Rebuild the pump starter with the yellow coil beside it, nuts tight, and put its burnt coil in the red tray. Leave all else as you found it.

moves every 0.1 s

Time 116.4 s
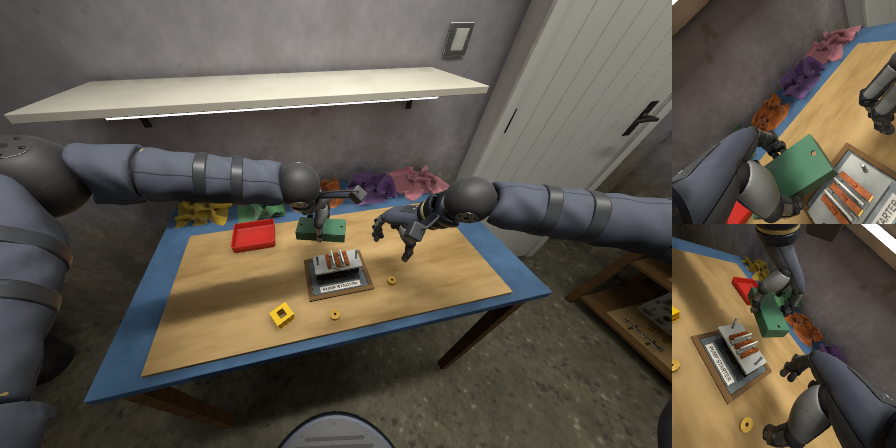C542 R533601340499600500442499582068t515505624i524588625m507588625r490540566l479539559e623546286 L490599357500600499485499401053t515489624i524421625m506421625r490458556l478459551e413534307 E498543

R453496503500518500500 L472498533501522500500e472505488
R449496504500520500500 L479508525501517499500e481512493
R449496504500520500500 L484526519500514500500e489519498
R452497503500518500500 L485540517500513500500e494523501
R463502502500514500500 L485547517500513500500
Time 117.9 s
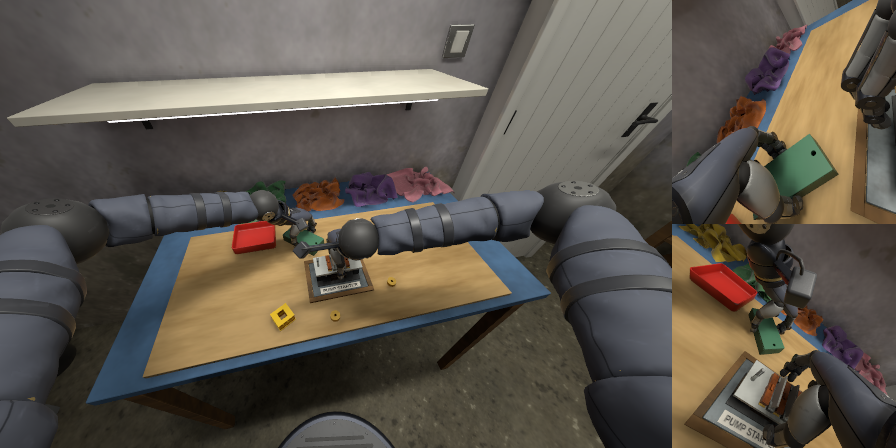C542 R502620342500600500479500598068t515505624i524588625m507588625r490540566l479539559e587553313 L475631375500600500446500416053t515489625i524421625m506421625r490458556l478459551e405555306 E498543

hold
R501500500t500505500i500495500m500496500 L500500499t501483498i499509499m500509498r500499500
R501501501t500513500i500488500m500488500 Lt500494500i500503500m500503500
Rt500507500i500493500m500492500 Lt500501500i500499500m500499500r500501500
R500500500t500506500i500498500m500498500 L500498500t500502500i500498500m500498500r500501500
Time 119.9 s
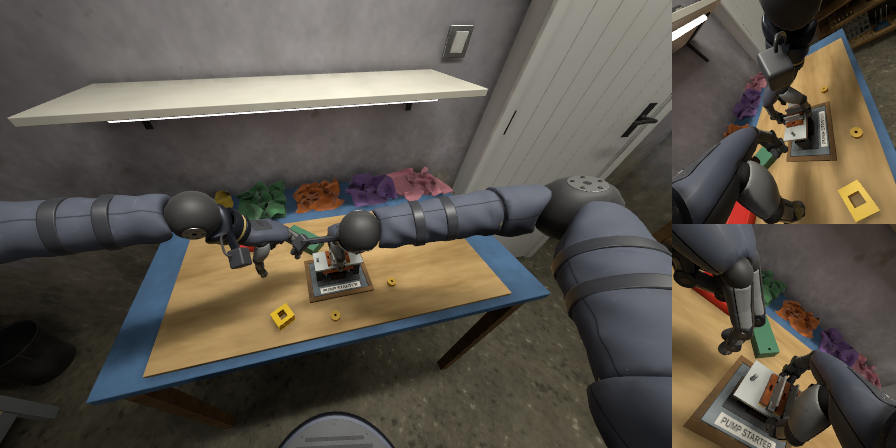C542 R502615343500600500479500598053t515514624i523581626m506581625r490542556l478541552e587551313 L469603330500600500426500433068t514495625i524412625m506412625r490460566l479461559e379540282 E498543

R500480500
R500482500 L500500500
R500487500
R500493499
hold
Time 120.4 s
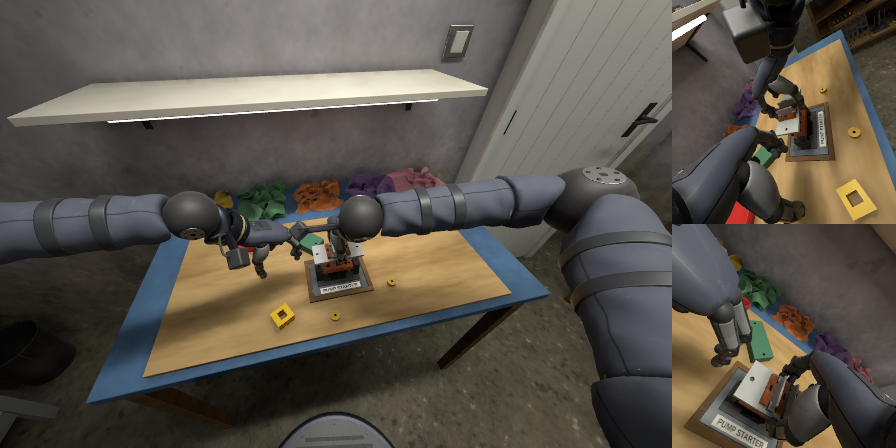C542 R502607342500600500479500598053t515514624i523581626m506581625r490543556l478541551e588547313 L469603329500600500426500433068t514495625i524412625m506412625r490460566l479461559e378540281 E498543

R500499500
hold
Lt501497500i500505500m500504500
R501496501 Lt501489500i500513500m500512500
R503493503 Lt500489500m500512500
R508494509e506495497 Lt500490500i500505500m500505500
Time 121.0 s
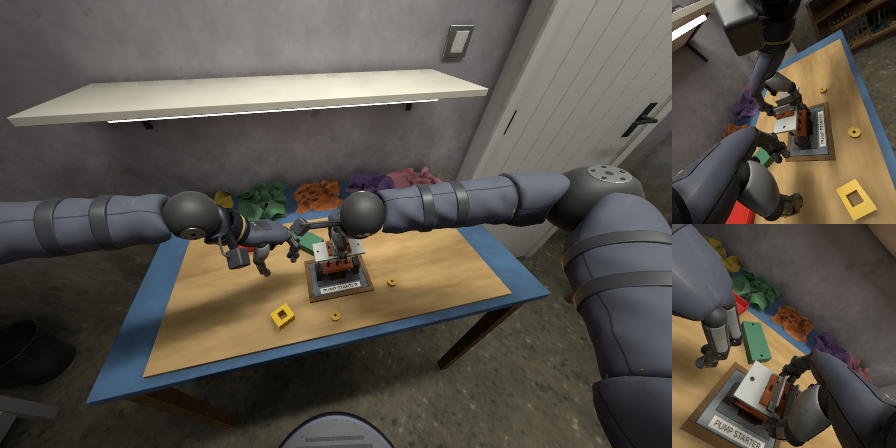C542 R503606344500600500479500598053t515514624i523581626m506581625r490543556l478541551e589546312 L469603329500600500426500433047t515485625i524424625m506423625r490460566l479461559e378540281 E498543

R514497515e510497495 L501500500501499500500t500497500i500502500m500503500
R521499523e517498492 L506499502501495500500t500497500
R525500528e519501491 L512498505500489501500i500502500m500503500
R528499531e518501491 L523496509499480501500t500491498i499506499m500506498r500500498l500500499
R528500532e515500492 L534494514500470500500t500499500i500501500m500500499r499500500l500500501
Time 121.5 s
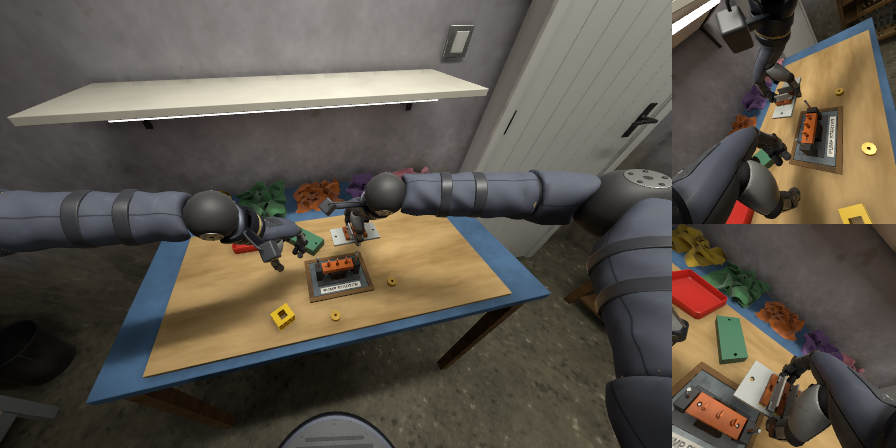C542 R514605356500600500479500598053t515514624i523581626m506581625r490543556l478541551e597546309 L474602331500600499438499422038t515480624i524427625m506427625r490460565l479461559e384539287 E498543

R528501532501501500500 L543493517500462500500i500498500m500498500r500500501
R527503531 L547492519500457500500m500497501r500500501
R527507530 L546493518501458500500e577490542
R527508530 L541495516501463500500e573492530
R524509526 L529504512501473500500e555499519
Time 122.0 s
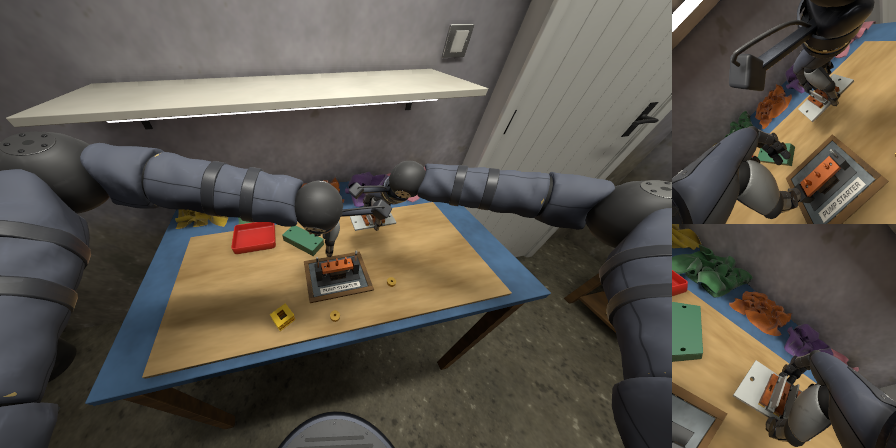C542 R528608373500600500480500598053t515514624i523581626m506581625r490543556l478541551e601548306 L497599341500600500505500400041t515481625i524425625m506425625r490460566l479461560e419534309 E498543

R519508522 L517515507500483500500
R512506516 L506531503500492500500
R507504510 L501543500
R503501504 L500543499
L500535499e506519503
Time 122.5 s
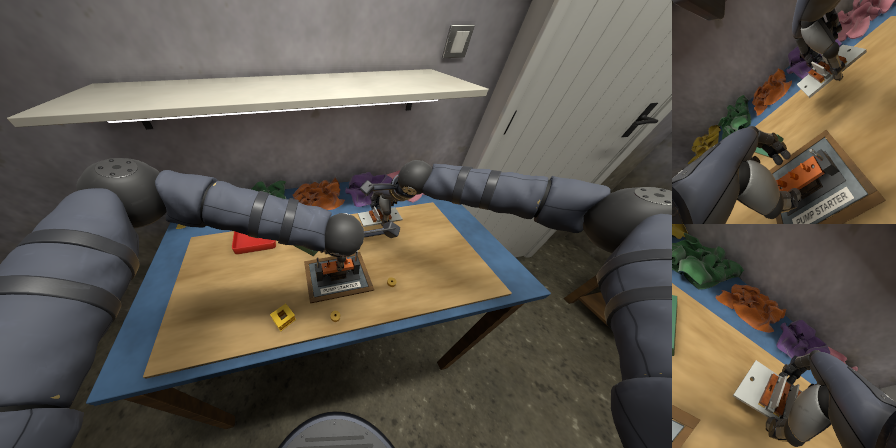C542 R535612380500600500480500598053t515514624i523581626m506581625r490543556l478541551e602550305 L502618342500600500521500402041t515481625i524425625m506425625r490460566l479461560e430544314 E498543

L500523499e504509502
L500512499e503507501
L500506500e499503500
L499502500
hold
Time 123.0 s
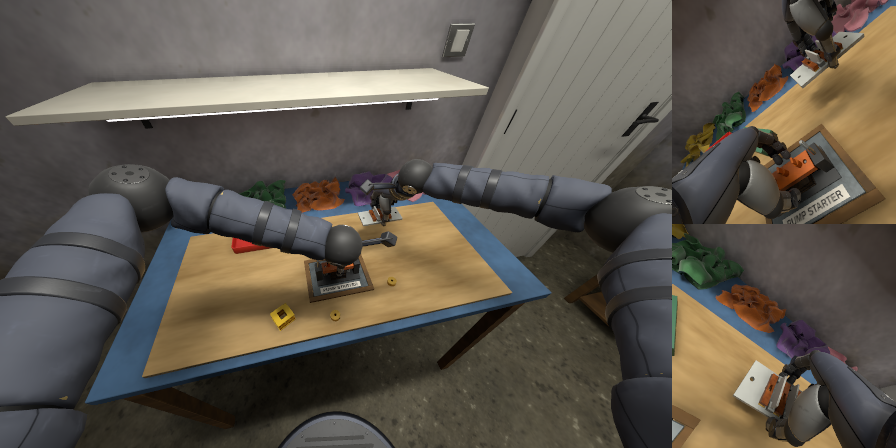C542 R535611380500600501480499598053t515514624i523581626m506581625r490543556l478541551e602550305 L502622342500600500520500402041t515481625i524425625m506425625r490460566l479461560e431547314 E498543

hold
hold
hold
L500500500500499500500t500494500i500504500m500505500
L501500499
L501500499500500500500t500494500i500504500m500505500
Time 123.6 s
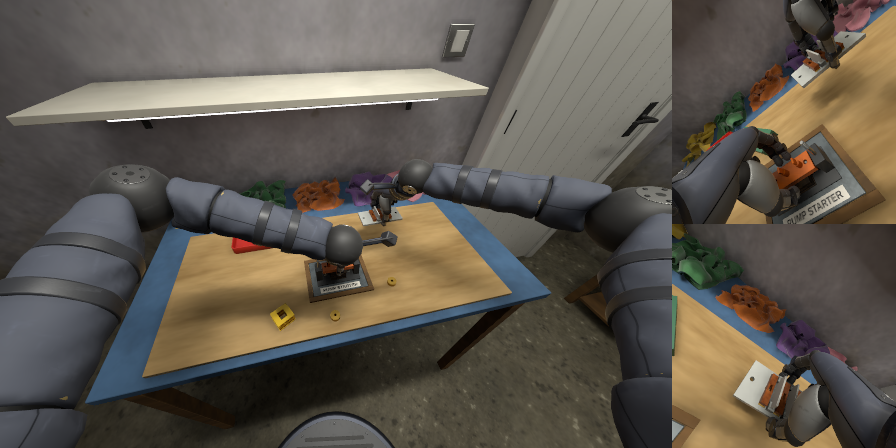C542 R535611380500600501480499598053t515514624i523581626m506581625r490543556l478541551e602550305 L502622342500600500521500402033t515477625i524428625m506429625r490460566l479461560e431547314 E498543

Lt500495500i500504500m500505500
Lt500495500i500504500m500505500
Lt500495500i500504500m500505500
Lt500500499i500504500m500499500
Lt500495499i500501500m500502499
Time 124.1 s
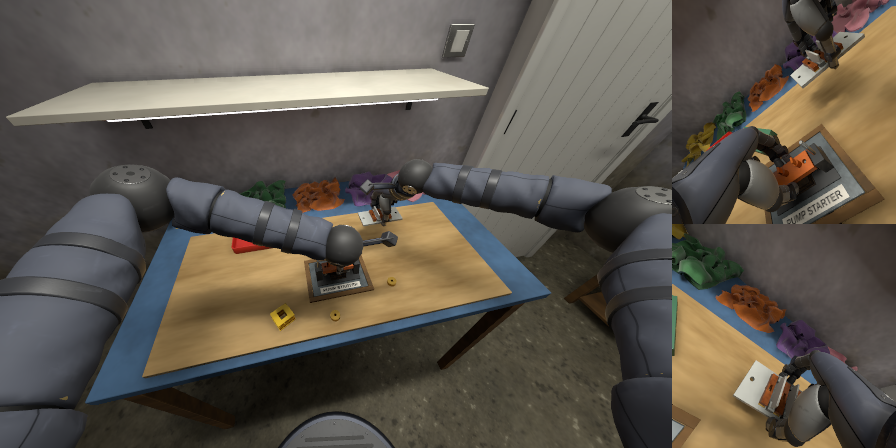C542 R535611380500600501480499598053t515514624i523581626m506581625r490543556l478541551e602550305 L502622342500600500521500402026t515473625i524433625m506433626r490460566l479461560e431547314 E498543

Lt501486496i499504499m500506498r500500498l500500498
Lt502479494i499507498m500510497r500500497
Lt502478493i499510497m499511496r500500497l501500497
Lm499512496r500500497
L500496500r500500497l501499498
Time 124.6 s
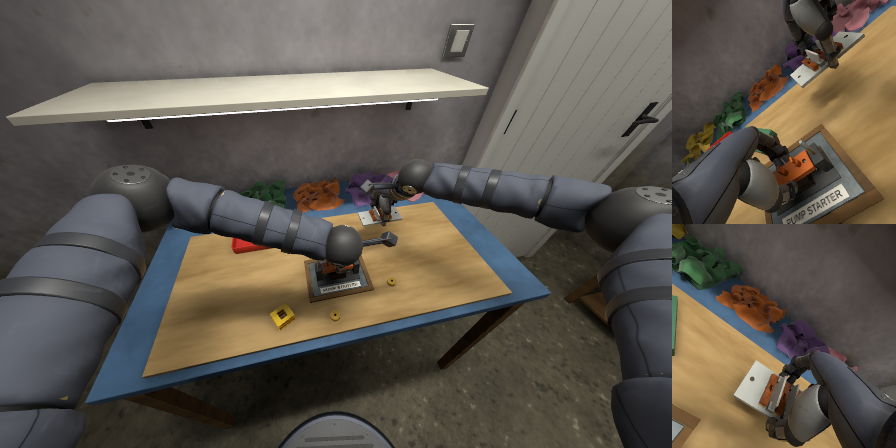C542 R535611380500600501480499598053t515514624i523581626m506581625r490543556l478541551e602550305 L502622342500600500521500402023t515471624i524433625m506433625r490460563l479461557e431547314 E498543

L500492500m500511496r500500497l500500498
L500485500r500500497l500500498
L500479499
L500472499r500499497l500499498
L500469500
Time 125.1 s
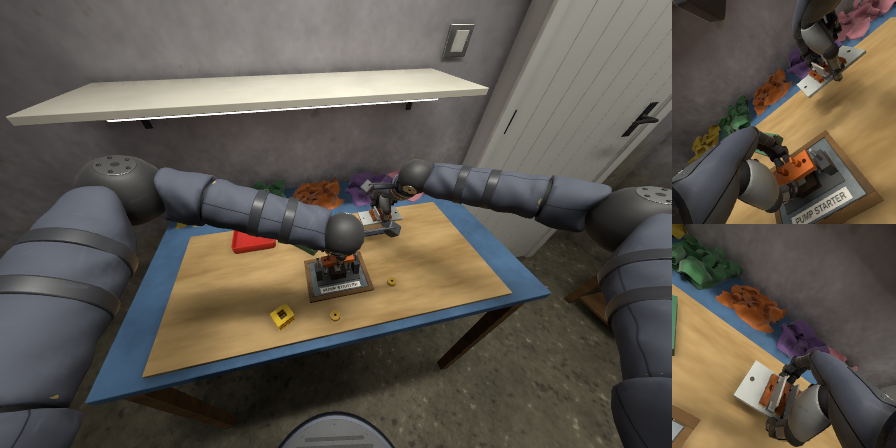C542 R535611380500600501480499598053t515514624i523581626m506581625r490543556l478541551e602550305 L502613342500600500521500402023t515471624i524433625m507434625r490460559l479460554e430542314 E498543

L500475500e496483497
L499485500r499499498l500499498
L500493500
hold
Lr500498499
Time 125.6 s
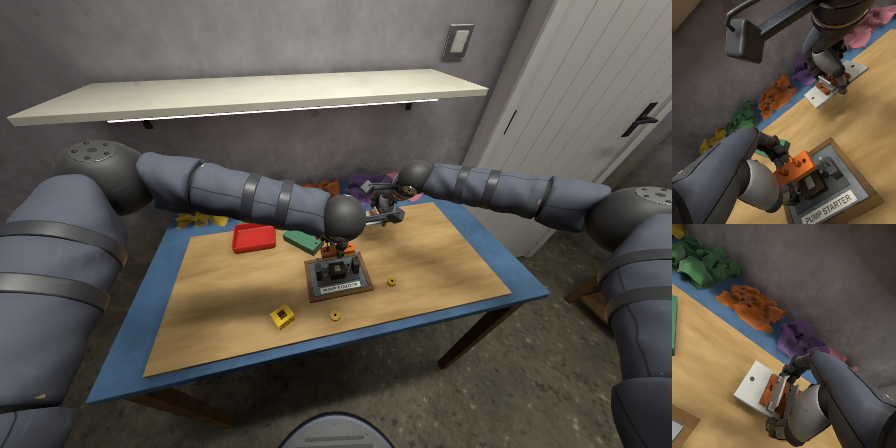C542 R535611380500600501480499598053t515514624i523581626m506581625r490543556l478541551e602550305 L502606342500600500521500402023t515471624i524433625m507434625r490458556l478458551e429538313 E498543

hold
L499499499
L494497499
L486495499
L471493498500501500500
L458491497
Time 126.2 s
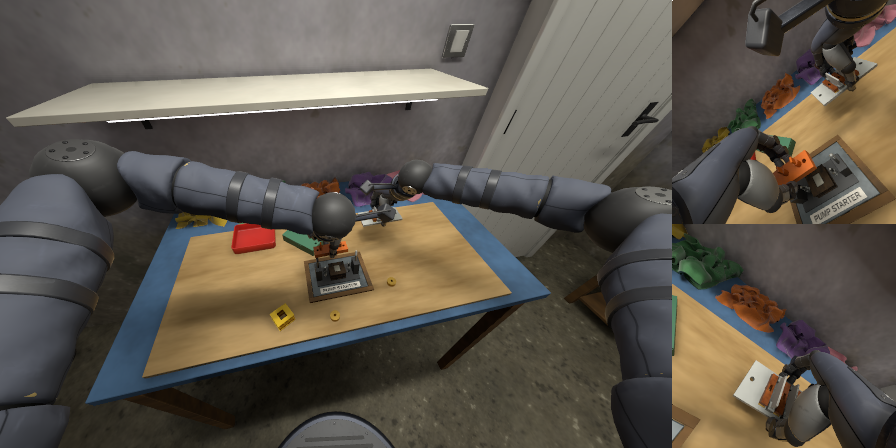C542 R535611380500600501480499598053t515514624i523581626m506581625r490543556l478541551e602550305 L496604342500600500521500402023t515471624i524433625m507434625r490457555l478458551e422537311 E498543

L451490497e454493481
L452492496e454493478
L462498497e464498481
L473509498e475505487
L481525499e483513493
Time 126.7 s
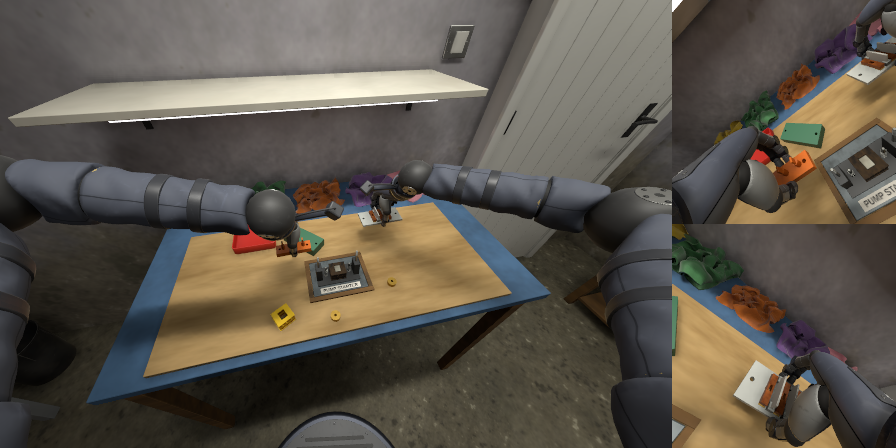C542 R535612380500600501480499598053t515514624i523581626m506581625r490543556l478541551e602550306 L474603341500600500520500402023t515471624i524433625m507434625r490457555l478458551e402536302 E498543

L483540499501501501500e488523497
L483548499e490526498
L484548498500500500500e492526498
L487541499e496523499
L492532499e496519499
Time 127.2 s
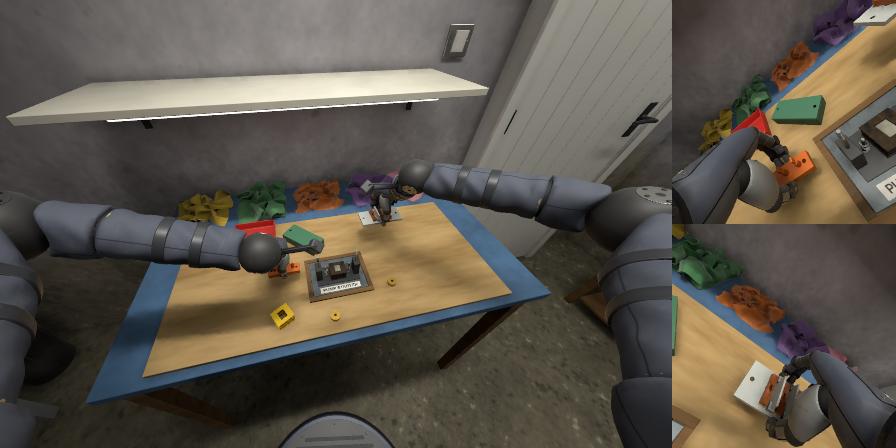C542 R535611380500600501480499598053t515514624i523581626m506581625r490543556l478541551e603550305 L466624340500600500519500402023t515471624i524433625m507434625r490457555l478458551e397548300 E498543

L496520499e499512500
L499511499e501506501
L500504500
hold
hold
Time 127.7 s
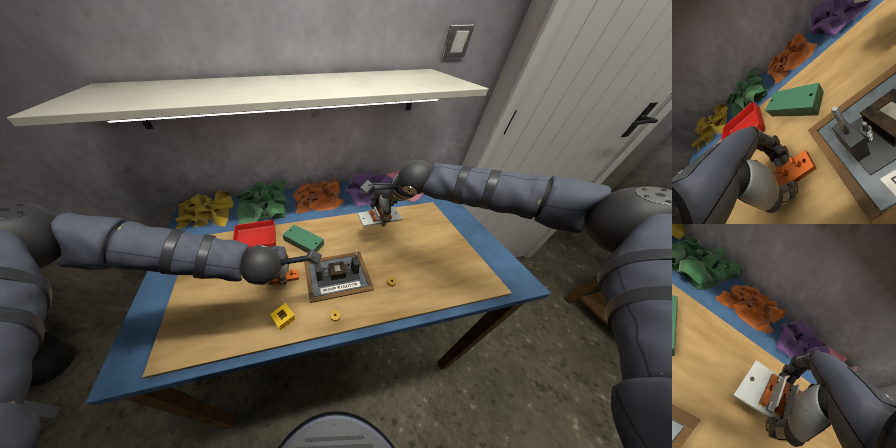C542 R535611380500600501480499598053t515514624i523581626m506581625r490543556l478541551e602550305 L464632340500600501519501402023t515471624i524433625m507434625r490457555l478458551e397552300 E498543

Lt502484495i499507498m499509496
Lt501494499i500502500m500503499
Lt500501500i500499500m500499500
L500499500t500502500i500498500m500498500
L500492500t500504500i500497500m500497500
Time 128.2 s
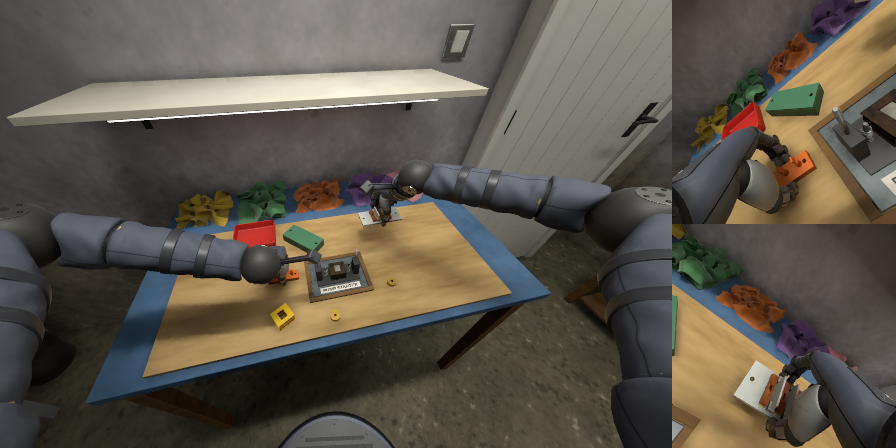C542 R535611380500600501480499598053t515514624i523581626m506581625r490543556l478541551e602550305 L464632340499600500519500402027t515473624i524431625m507431626r490457555l478458551e397552300 E498543

L501481500t500504500i500496500m500496500
L502465500t500512500i500489500m500489500r500502504l500501504
L505453500t500512500m500490500l500501503e497472496
L517450501r500502507l501502506e509469503
L531454501r500500504l500500503e522473511
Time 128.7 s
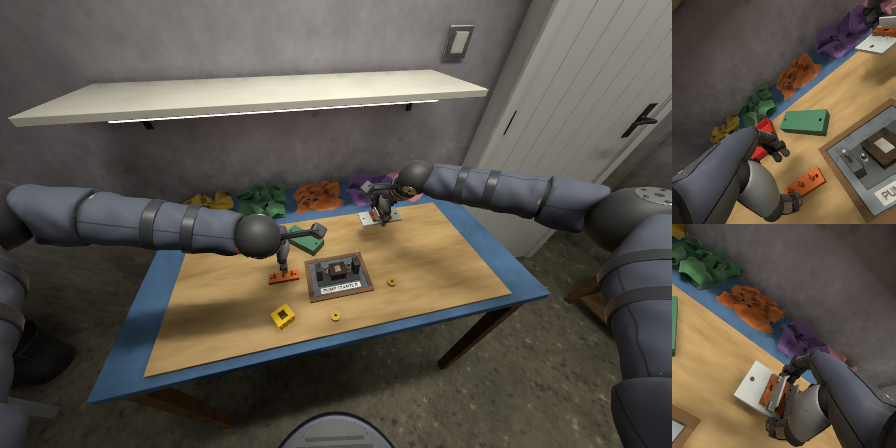C542 R535612380500600501480499598053t515514624i523581626m506581625r490543556l478541551e603550306 L470611341500600501519501402052t515486624i524420625m507420626r490459562l478460556e397541300 E498543

L543462503r500500502l500500503e536479518
L550469504r500500502e543482520
L552473504500499500500e547485519
L551476503r500500502l501500501e547488516
L544485502r500500502e541493512
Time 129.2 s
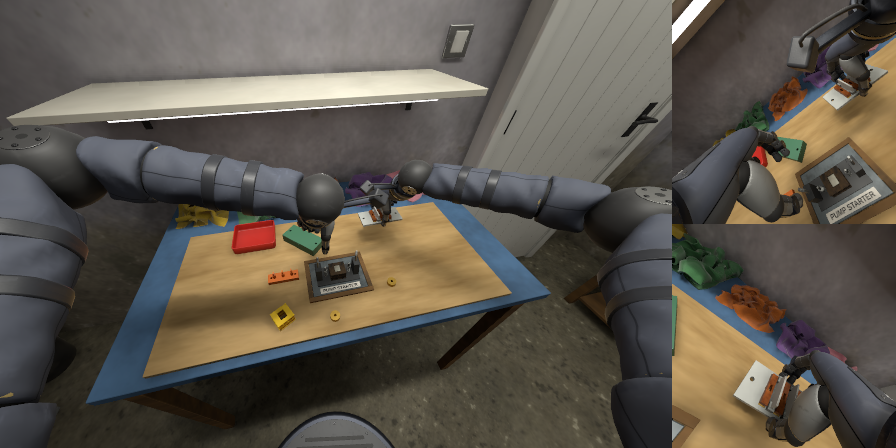C542 R535611380500600501480499598053t515514624i523581626m506581625r490543556l478541551e602550305 L496596342499600501520501402053t515487624i524420625m507419626r490459564l478460558e420532309 E498543

L535499502500500499500e533500509
L520520501r500501501l500501501e522512508
L507537501e510520507
L500550500e506527507
L498555500500500500500e506531506
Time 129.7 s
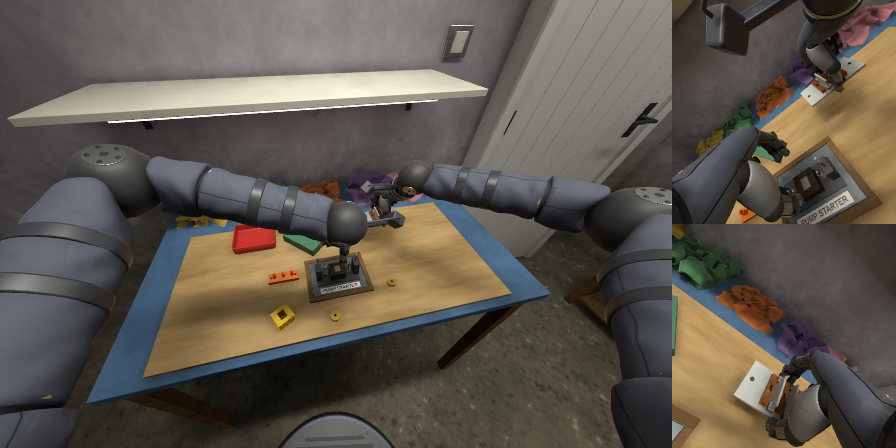C542 R535612380500600501480499598053t515514624i523581626m506581625r490543556l478541551e602550305 L503609343500600500521500402053t515487624i524420625m507419626r490460566l478461559e431539313 E498543

L499550499e506529505
L500539499e505523503
R500499500 L500525500
L500514499
L500505499
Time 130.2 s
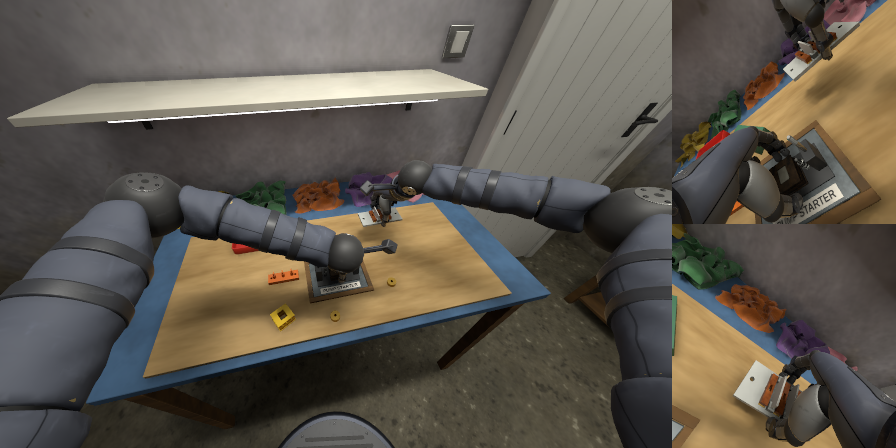C542 R535612380500600501480499598053t515514624i523581626m506581625r490543556l478541551e602550305 L503628343500600500520500402053t515487624i524420625m507419626r490460566l478461559e433550315 E498543

hold
L500499500
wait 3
L500499500t500495500i500505500m500506500
hold
Lt500495500i500505500m500506500
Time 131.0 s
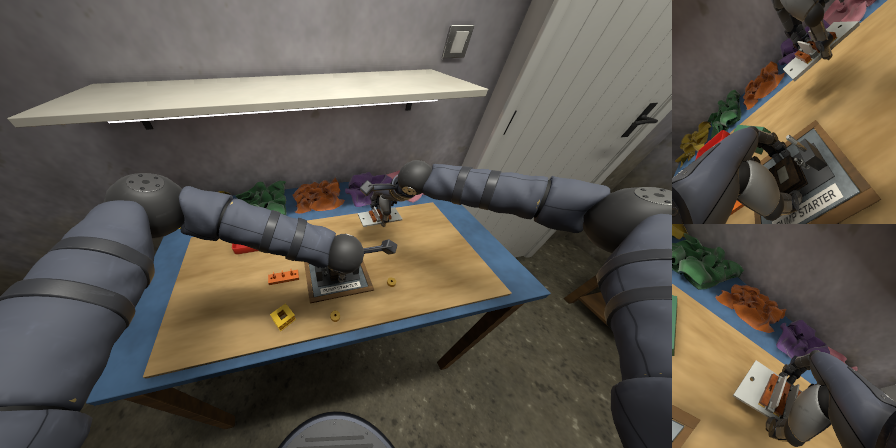C542 R535612380500600501480499598053t515514624i523581626m506581625r490543556l478541551e602550305 L503628343500600500520500402044t515483624i524424625m507425626r490460566l478461559e433550315 E498543

Lt500496500i500505500m500506500
Lt500496500i500505500m500506500
Lt499496500i500505500m500501500
Lt499500500i500501500m500502499
Lt500492498i499503499m500505498r500500499l501500499
Lt501484496i499507498m499510497r500500497l501500497
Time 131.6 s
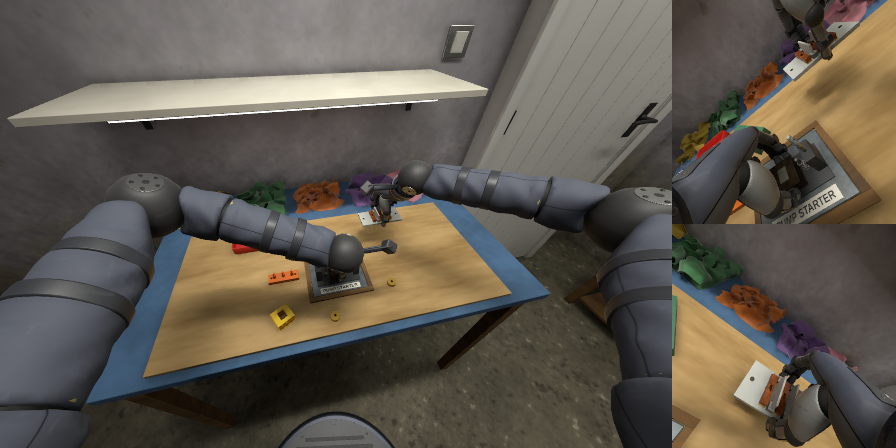C542 R535612380500600501480499598053t515514624i523581626m506581625r490543556l478541551e602550305 L503628343500600500520500402036t515480624i524428625m507429625r490460565l479461559e433550315 E498543

Lt502478494i499510497m499512496
L500499500t502479495i499510498r500500497l501500497
Li499511498m500512496r500500497
L500496500r500500497l501499498
L500491500i499510498r500500497l500500498
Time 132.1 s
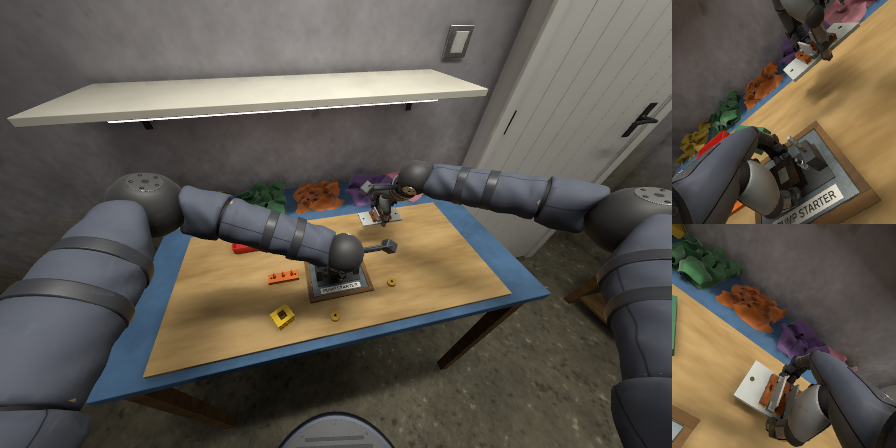C542 R535612380500600501480499598053t515514624i523581626m506581625r490543556l478541551e602550305 L503627343500600500520500402035t515479624i524429625m507430625r490460560l479460555e433550315 E498543

L500485500
L500479499r500499497l500500498
L500471499e497482498
L500465500e496477497
L500465500r499499499l500499499e494478496
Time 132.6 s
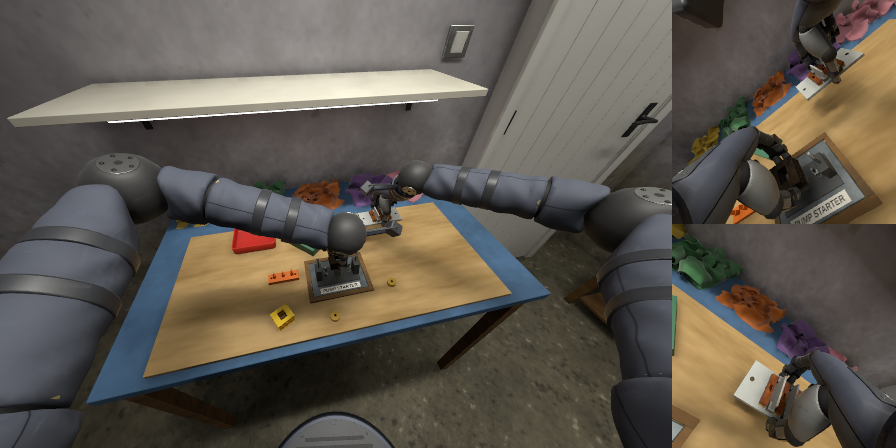C542 R535612380500600501480499598053t515514624i523581626m506581625r490543556l478541551e602550305 L503613343500600500520500402035t516479624i524429625m507430625r490459557l479460552e431542314 E498543

L500467499e495481496
L500475499
L500484500r500499499l500499499
L500493500
hold
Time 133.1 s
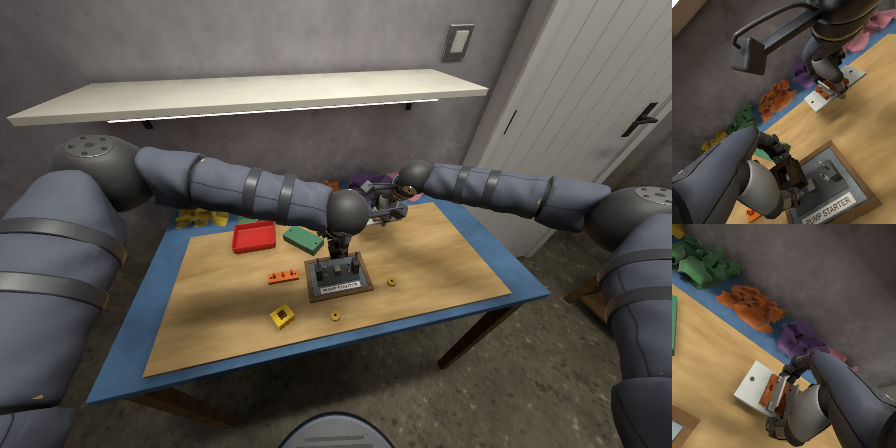C542 R535611380500600501480499598053t515514624i523581626m506581625r490543556l478541551e602550305 L503604343500600500520500402035t516479624i524429625m507430625r490458556l478459551e430536313 E498543

hold
L492499503
L482499507
L467499513
L455500518e460499488
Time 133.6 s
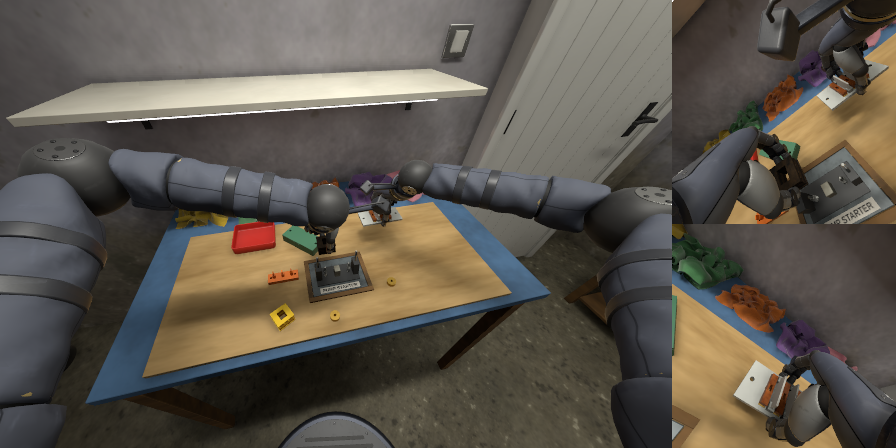C542 R535612380500600501480499598053t515514624i523581626m506581625r490543556l478541551e602550305 L493604347500600500520500402035t516479624i524429625m507430625r490458556l478459551e422536311 E498543

L448501520e456500484
L447503521e457503482
Ri499487498m500490499 L447509522e459508481
L448515521e463511481
L449520521e468513482
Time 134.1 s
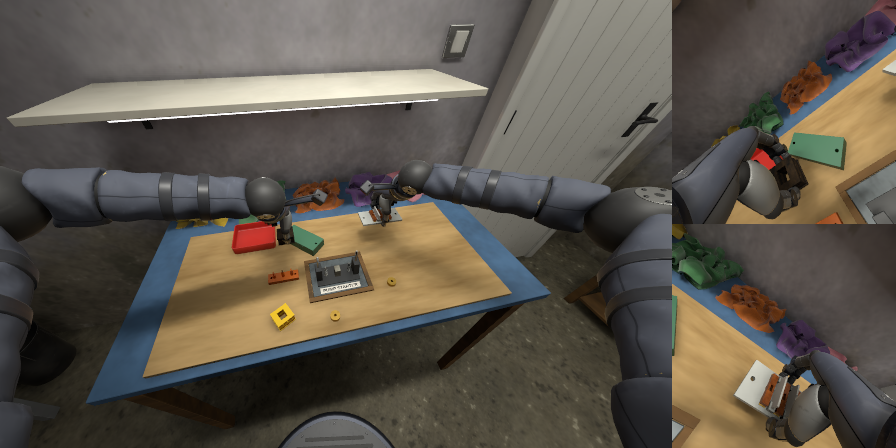C542 R535612380500600501480499598053t515513624i523581625m507581626r490543556l478541551e602550305 L465609359500600500520500402035t516479624i524429625m507430625r490458556l478459551e401539302 E498543

L451521520e473512483
L452521519e477511484
L456520518500501500500e480511485
L467514514e486509489
L478509508e493504494
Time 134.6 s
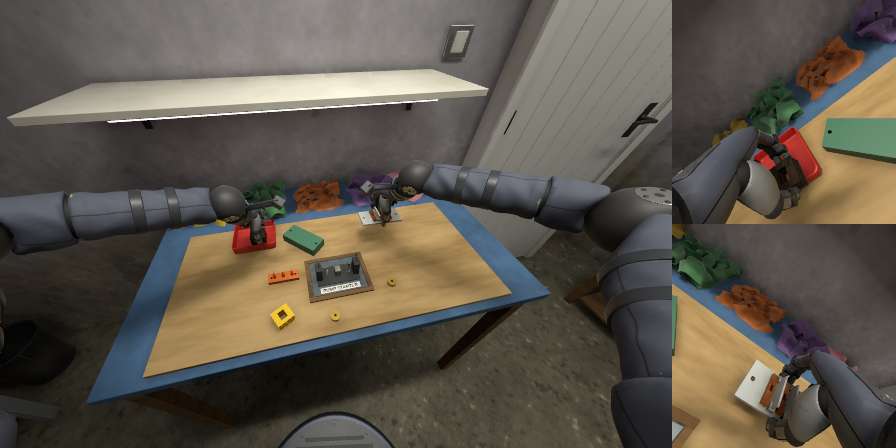C542 R535612380500600501480499598053t515513624i523581625m507581626r490543556l478541551e603550305 L443619368500600499519499402035t516479624i524429625m507430625r490458556l478459551e389546294 E498543

L490503504
L498500501
hold
hold
L498499507
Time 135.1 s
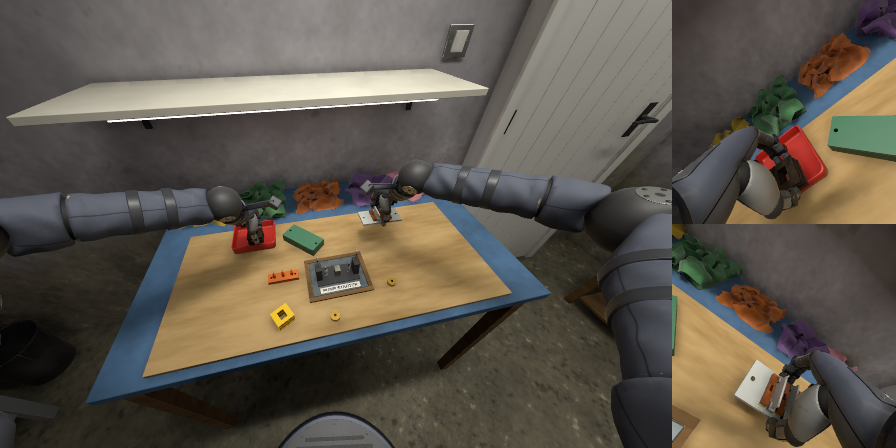C542 R535611380500600501480499598053t515513624i523581625m507581626r490543556l478541551e602550305 L441620369500600500519500402035t516479624i524429625m507430625r490458556l478459551e389546293 E498543

L495499515
L494499518
L495499517
L497499510
L499499503
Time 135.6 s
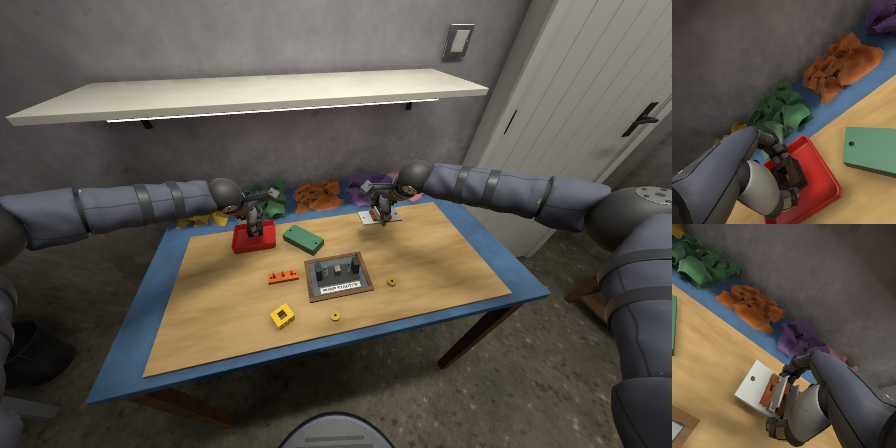C542 R535611380500600501480499598053t515513624i523581625m507581626r490543556l478541551e602550305 L439620377500600500519500402035t516479624i524429625m507430625r490458556l478459551e391547296 E498543

hold
hold
L500505499
L500511499
L500517500
L500519500
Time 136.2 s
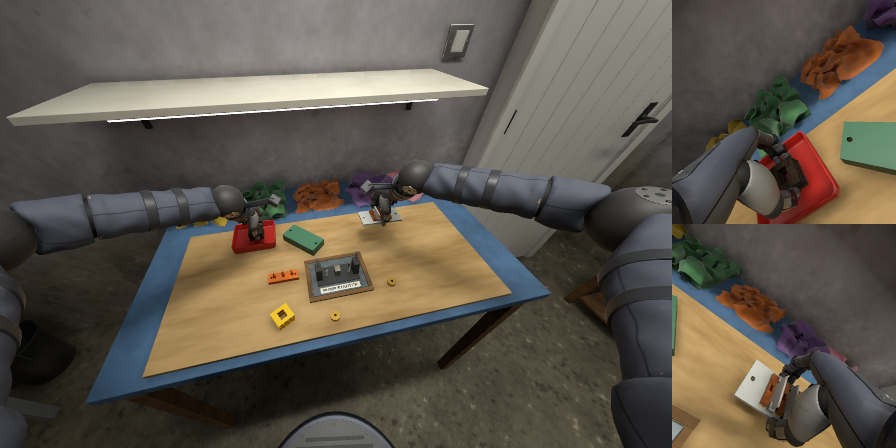C542 R535611380500600501480499598053t515513624i523581625m507581626r490543556l478541551e602550305 L439626377500600500519500402035t516479624i524429625m507430625r490458556l478459551e392549296 E498543

L500516499e503506503
L500509500e502503502
Le501502501
hold
hold
hold
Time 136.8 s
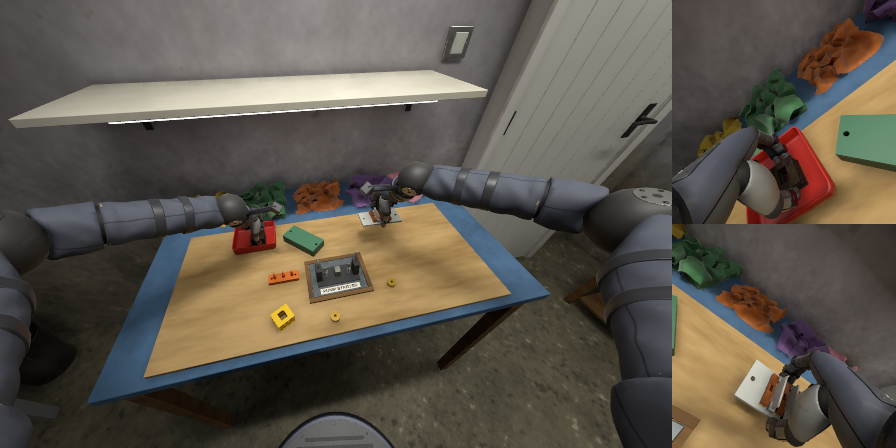C542 R535612380500600501480499598053t515513624i523581625m507581626r490543556l478541551e602551305 L439630377500600500519500402035t516479624i524429625m507430625r490458556l478459551e392552297 E498543

L500500499t500489498i500505499m499505499
L500500499500499499500t500501500i500501500m500501500
Lt500501500i500498500m500499500
L500499500500500500500t500502500i500497500m500497500
L500493500t500503500i500496500m500496500
L500485499t500507500i500492500m500491500r500501502l500501501
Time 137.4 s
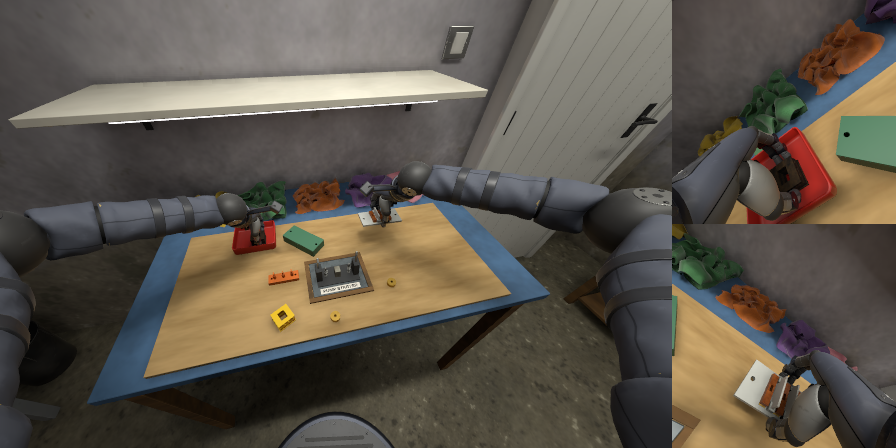C542 R535612380500600501480499598053t515513624i523581625m507581626r490543556l478541551e602551305 L439629377501600500520500402041t515483624i524426625m507426626r490458556l478459551e392552297 E498543

L501476497t500505500r500503503l501503503e497487497
L503473494500499500500r500501506l501502505e497484496
L509481482500496500500r500500504e496487495
L515493469500493500500r500501503l500500502
L520499459500491500500r500500502l500500502
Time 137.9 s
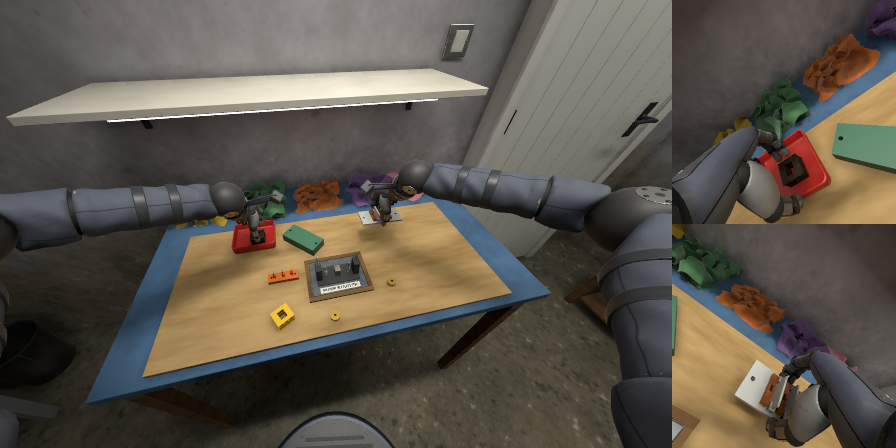C542 R535611380500600501480499598053t515513624i523581625m507581626r490543556l478541551e602550305 L442619371501600500524500403053t515487624i524420625m507419626r490460562l479461556e390545295 E498543

L522502453500490500500r500500502
L524503451499489500500r500500502e506499505
L525503450499488501500r500500502l501500502e510499509
L525503450499489501500e514501512
L525503450499489500500r500499501e517504514
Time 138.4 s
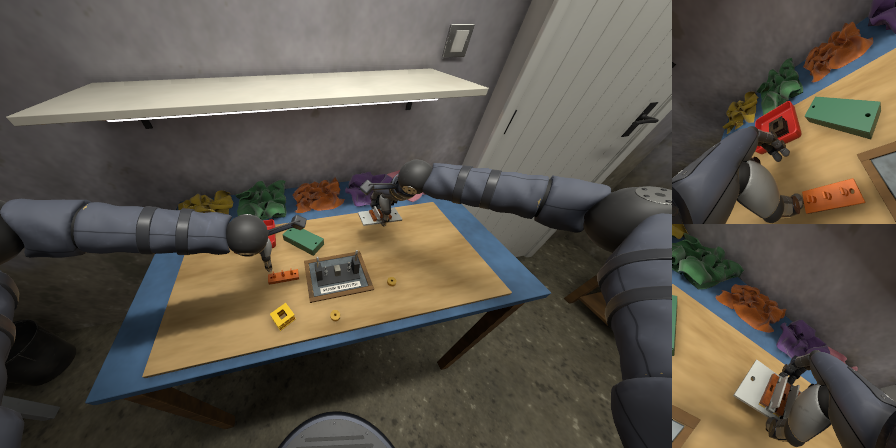C542 R535611380500600501480499598053t515513624i523581625m507581626r490543556l478541551e602550305 L454620346500600501543501410053t515488624i524420625m507419626r490460565l479461558e393545297 E498543

L525503450499489500500l500500501e522506517
L524505450499489500500r500500501e528509519
L524505453499489500500
L522505457499490500500
L516505467499493501500
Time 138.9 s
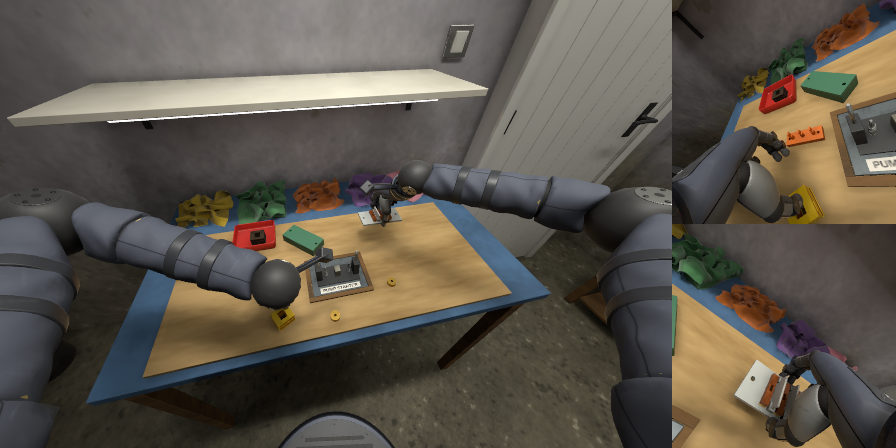C542 R535612380500600501480499598053t515513624i523581625m507581626r490543556l478541551e602550305 L467622318500600501562500421053t515488624i524420625m507419626r490460566l479461560e407551306 E498543

L510504479499496501500e521502510
L505502490499498500500e512496505
Le503498502
hold
hold
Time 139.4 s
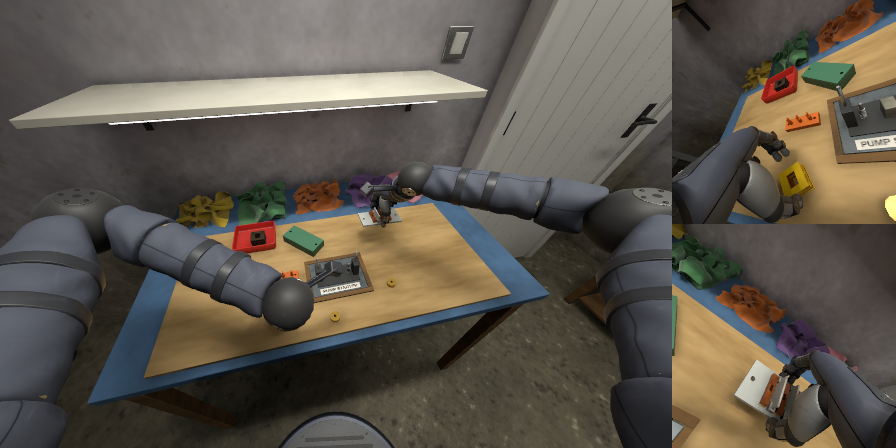C542 R535613380500600501480499598053t515513624i523581625m507581626r490543556l478541551e602551305 L470624312500600500565500424053t515488624i524420625m507419626r490460566l479461560e412553309 E498543

L500504499
L500509498
L500514498
L500515499
L500512500
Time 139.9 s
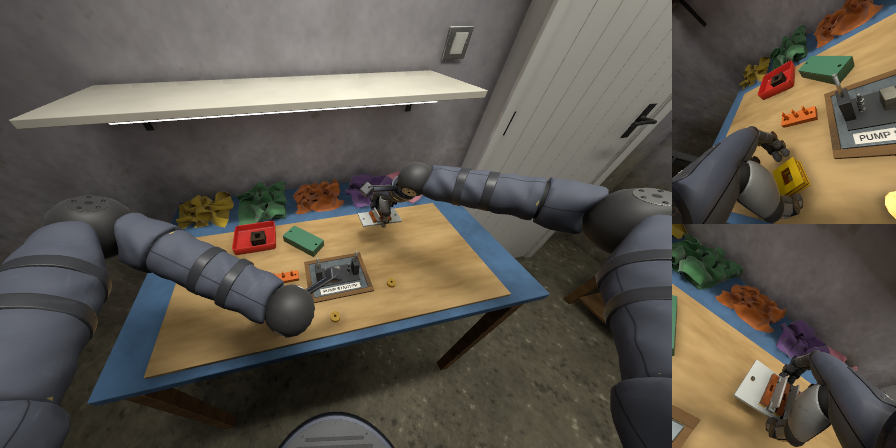C542 R535613380500600501480499598053t515513624i523581625m507581626r490543556l478541551e602551305 L470629312500600500565500424053t515488624i524420625m507419626r490460566l479461560e413556309 E498543

L500508499
L500504499
hold
Rt503522496i499488498
hold
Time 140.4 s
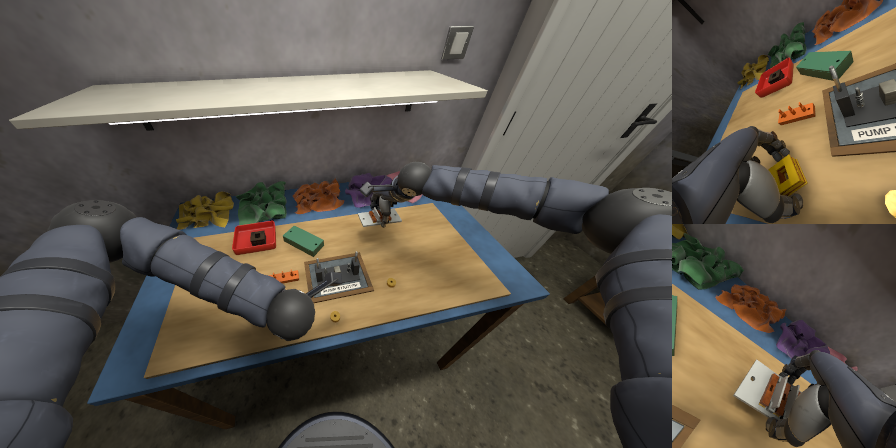C542 R535613380500600501480499598053t515513624i523581625m507581626r490543556l478541551e602551305 L470632312500600500565500424053t515488624i524420625m507419626r490460566l479461560e413558309 E498543

L500500500t500495500i500504500m500505500
L500500500500499500500i500505500
L501500500500498500500t500495500i500505500m500505500
Lt500496500i500505500m500506500
L500499500t500496500i500505500m500506500
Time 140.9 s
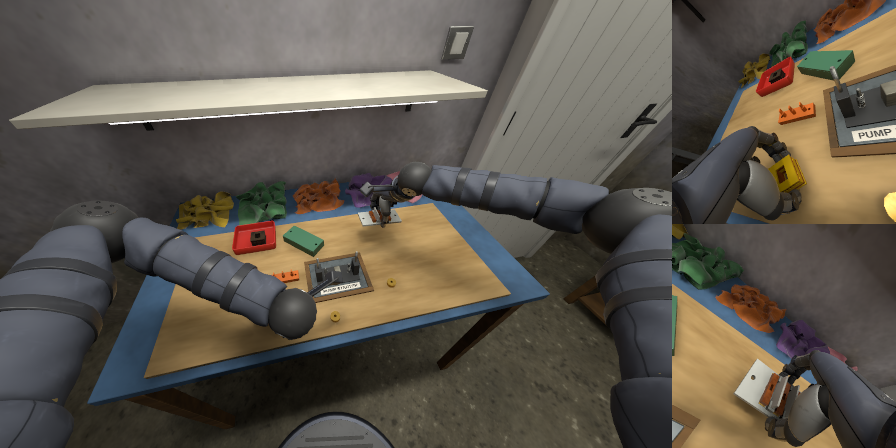C542 R535613380500600501480499598053t516514624i523581625m507581626r490543556l478541551e602551305 L470632312500600500566500425042t515482624i524425625m507425626r490460566l479461560e414558309 E498543

Rt500522497m499490498 Lt499496500i500505500m500506500
Lt499500500i500505500m500500499
Lt500496500i500501500m500503499
Lt501487498i499504499m499506498r500500498l500499498
Lt502479495i499508498m499510497r500500497l501500497
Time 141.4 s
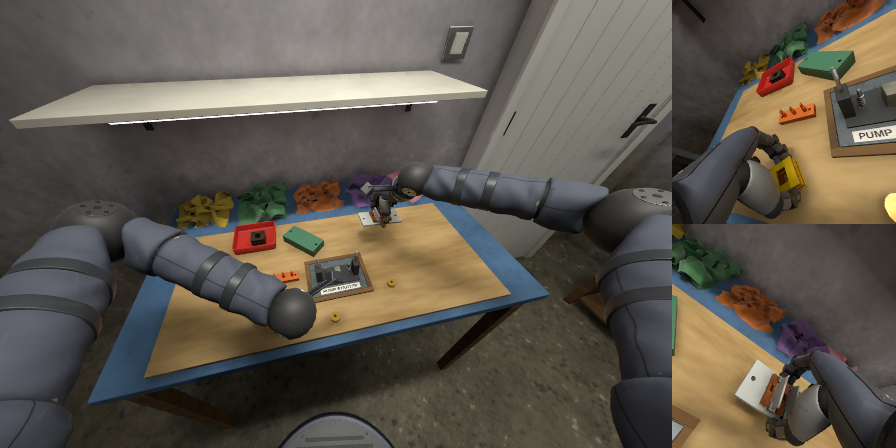C542 R535613380500600501480499598053t515513625i523581625m506581626r490543556l478541551e602551305 L470632312500600500566500425036t515480625i524429625m506429625r490460566l479461559e413558309 E498543

Lt502478495i499510498m499511497r500500497l501500497
Lt502478494i499511497m500512496r500500497l501500497
Lr500500497
L500497500r500500497l500500498
L500493500r500500497l500500498
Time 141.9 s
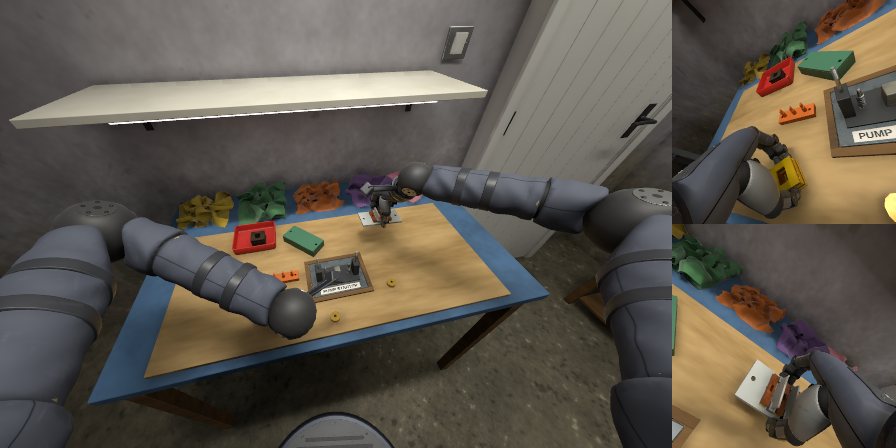C542 R535613380500600501480499598053t515513625i523581625m506581626r490543556l478541551e602551305 L470631312500600500566500425035t516479624i524429625m506429625r490460561l479461555e413558309 E498543

L500487499
L500484499r500499497l500499498e499489500
L500485499e498489500
L500488500e499490500
Lr499499499l500499499e500494500
